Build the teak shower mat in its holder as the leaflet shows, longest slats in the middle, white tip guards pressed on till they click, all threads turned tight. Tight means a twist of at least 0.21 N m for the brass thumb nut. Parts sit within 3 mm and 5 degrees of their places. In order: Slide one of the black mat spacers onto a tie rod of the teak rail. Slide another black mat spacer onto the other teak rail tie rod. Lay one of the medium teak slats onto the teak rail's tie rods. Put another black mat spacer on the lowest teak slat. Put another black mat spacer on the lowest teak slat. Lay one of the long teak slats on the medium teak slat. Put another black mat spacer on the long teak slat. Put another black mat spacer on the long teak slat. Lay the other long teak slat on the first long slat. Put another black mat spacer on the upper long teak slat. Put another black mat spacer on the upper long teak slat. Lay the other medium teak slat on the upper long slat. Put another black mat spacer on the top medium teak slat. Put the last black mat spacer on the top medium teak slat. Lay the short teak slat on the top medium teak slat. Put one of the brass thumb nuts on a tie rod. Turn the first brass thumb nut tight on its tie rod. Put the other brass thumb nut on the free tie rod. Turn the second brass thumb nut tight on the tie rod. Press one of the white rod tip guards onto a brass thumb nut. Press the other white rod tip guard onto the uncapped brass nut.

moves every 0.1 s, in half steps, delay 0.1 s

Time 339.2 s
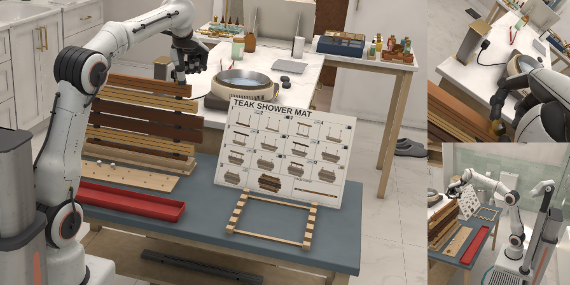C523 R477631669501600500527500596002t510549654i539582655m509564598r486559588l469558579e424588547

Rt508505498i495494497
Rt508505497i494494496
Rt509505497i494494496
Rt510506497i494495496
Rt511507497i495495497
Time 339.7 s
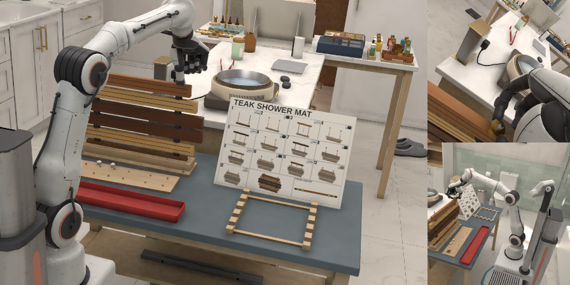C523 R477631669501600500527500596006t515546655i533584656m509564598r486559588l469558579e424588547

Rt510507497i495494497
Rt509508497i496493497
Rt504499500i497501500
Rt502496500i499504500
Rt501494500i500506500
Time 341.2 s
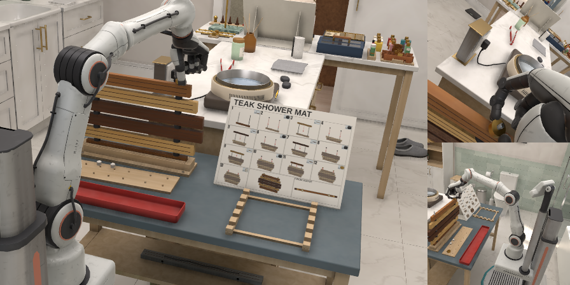C523 R477631669501600500527500596002t510550654i539582655m509564598r486559588l469558579e424588547

Rt508505498i494494497
Rt509505498i494494497
Rt510505497i494495496
Rt510506496i494495496
Rt510507496i494494496
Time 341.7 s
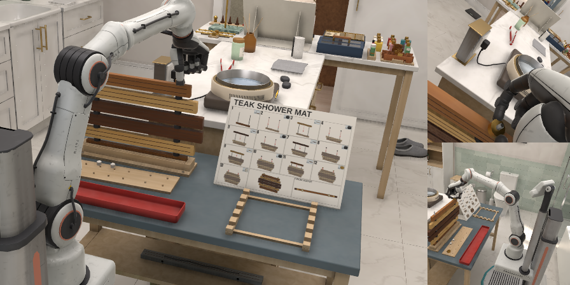C523 R477631669501600500527500596007t516546655i532584656m509564598r486559588l469558579e424588547

Rt509508497
Rt508508497i498494497
Rt503498500i498503501
Rt502495500i499506501
Rt500495500
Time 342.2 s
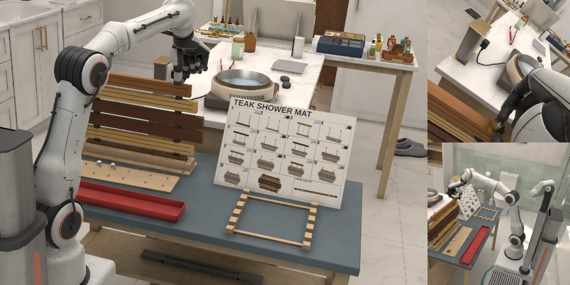C523 R478631669501600500527500596011t523543655i525587656m509564598r486559588l469558579e424588547

Rt496497500i505503500
Rt489501500i510499500
Rt486505500i514495500
Rt488506500i512494500
Rt495507499i504493499
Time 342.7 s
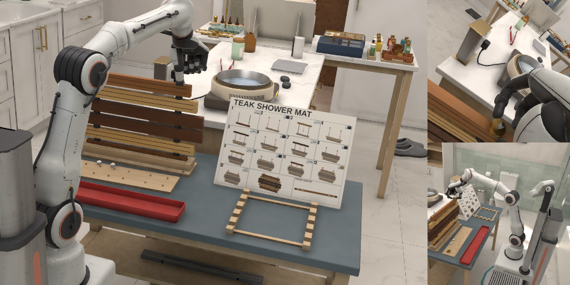C523 R477631669501600500526500596012t511543655i538588656m509564598r486559588l469558579e424588547

Rt502509499i497492498
Rt507511498i494490497
Rt508507499i495492497
Ri496494497
R498500498t508505498i495494497
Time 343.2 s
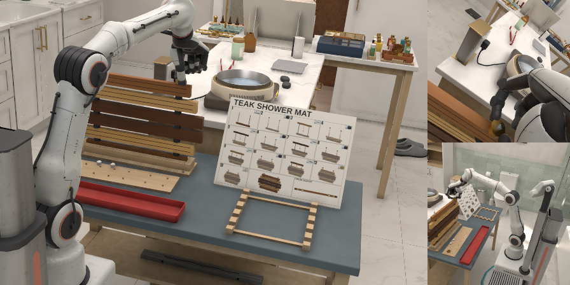C523 R477631669501600500527500596002t511550655i538581656m509564598r486559588l469558579e424588547

Rt509505497i494495496
Rt510505497i494495496
Rt511505497i494495496
Rt511506497i495494497
Rt510507497i495494497
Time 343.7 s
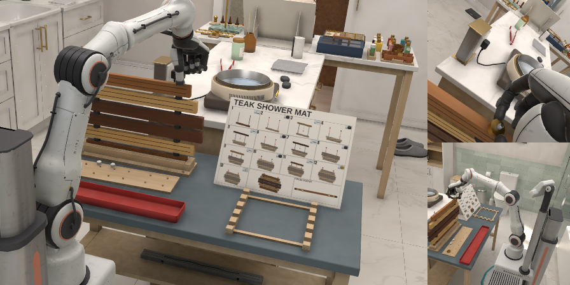C523 R477631669501600500527500596007t517546655i531584656m509564598r486559588l469558579e424588547

Rt509508497
Rt504499500i497502500
Rt503496500i499505500
Rt502495500i500506500
Rt498496500i503504500
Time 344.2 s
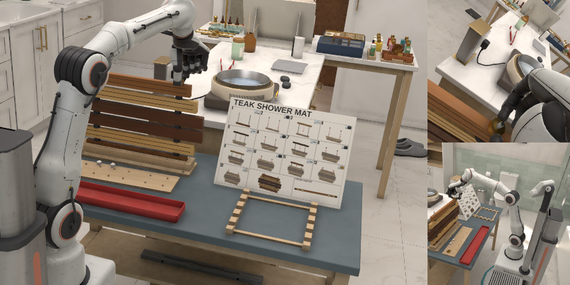C523 R477631669500600500527500596013t524542655i525589656m509564598r486559588l469558579e424588547

Rt491499500i508500500
Rt486503500i512496500
Rt486506500i512494500
Rt492507499i507494499
Rt500508499i500493499
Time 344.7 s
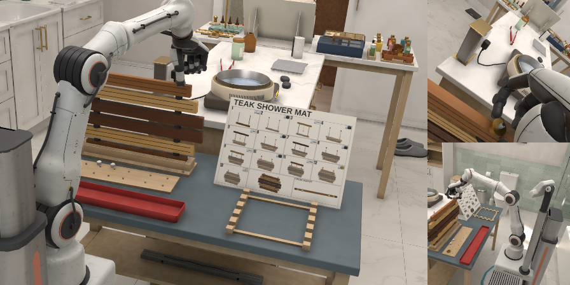C523 R477631669501600500526500596010t509544655i540586656m509564598r486559588l469558579e424588547

Rt506510498i496491497
Rt507510498i494490497
Rt507506498i495493497
Rt508505498
Rt509505497i495494496
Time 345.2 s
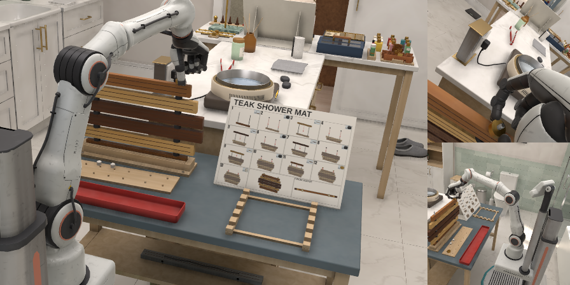C523 R477631669501600500527500596003t511549655i538582656m509564598r486559588l469558579e424588547

Rt509505497i494495496
Rt510506497i494495496
Rt510506497i494495497
R498498498t510507497i495494497
Rt509508497i496494497
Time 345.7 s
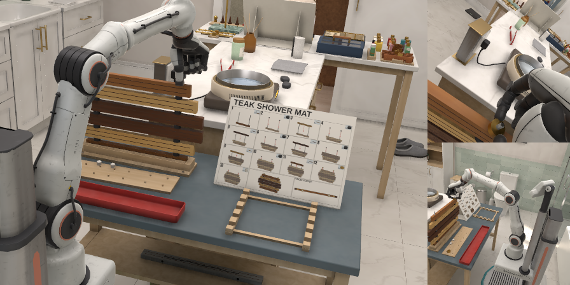C523 R477631669501600500527500596008t519545655i530585655m509564598r486559588l469558579e424588547

Rt508508496
Rt503497499i498503500
Rt501495499i499506500
Rt500495500i501506500
Rt494498500i506502500
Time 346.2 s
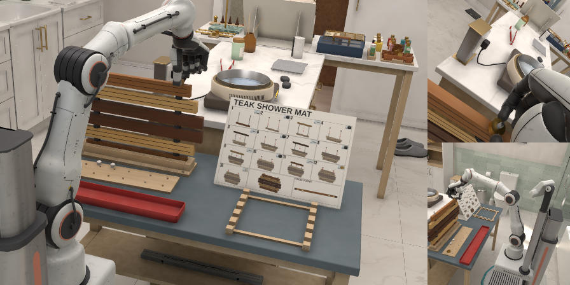C523 R477631669500600500527500596015t524541654i525590655m509564598r486559588l469558579e424588547

Rt488502500i511498500
Rt485505500i513495500
Rt490506500i510494500
Rt497507500i503493499
Rt504509499i497491498
